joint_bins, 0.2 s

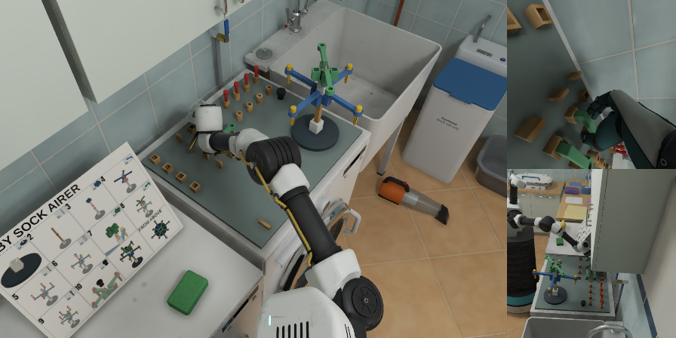R joints -57 140 58 95 -21 35, 619 -669 904, -15 -52 -84, 97 -25 -1, 30, tips 15 24 125, 24 69 126, 7 69 125, -10 40 66, -22 39 60. Torso joints 232. Base. Camera 97 148 1901, 25 -56 -79, -91 -40 0

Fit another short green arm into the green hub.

128 128 128 128 128 128 71 128 130 128 128 126 128 128 126 128 128 128 128 128 128 128 128 128 128 128
